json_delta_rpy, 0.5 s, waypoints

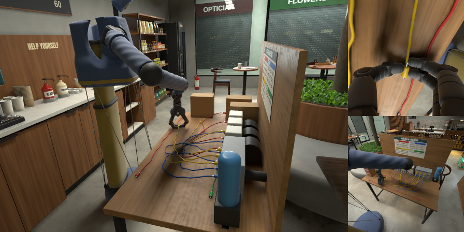R 493 -247 7, 1 7 -100, -100 2 -1, 7, tips 0 -15 157, 15 13 159, -15 15 160. Base. Camera 543 -1743 637, -5 94 -34, 100 4 -5

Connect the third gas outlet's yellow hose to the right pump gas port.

{"arm": {"position": {"x": 0.1, "y": 0.1, "z": 27.7}, "rotation": {"roll": 0.1, "pitch": -0.2, "yaw": 0.0}, "grip": 0.00, "thumb": {"thumb_x": 0.0, "thumb_y": 7.7, "thumb_z": -4.3}, "index": {"index_x": 0.0, "index_y": -7.7, "index_z": -3.7}, "middle": {"middle_x": 0.0, "middle_y": -8.3, "middle_z": -4.0}}}
